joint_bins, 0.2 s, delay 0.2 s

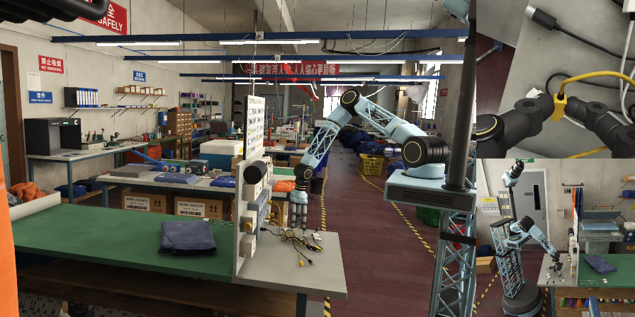R joints 39 62 35 112 -82 25 -70, 670 -94 77, 14 4 -99, -60 80 -5, 8, tips 0 -13 175, 30 95 176, 0 18 176, -30 95 176. Torso joints 708. Base. Camera 7 1655 702, 50 -85 -15, -86 -51 3

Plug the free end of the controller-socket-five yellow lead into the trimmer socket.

137 114 137 137 137 123 129 0 128 128 128 128 128 128 128 128 128 128 128 128 128 128 128 128
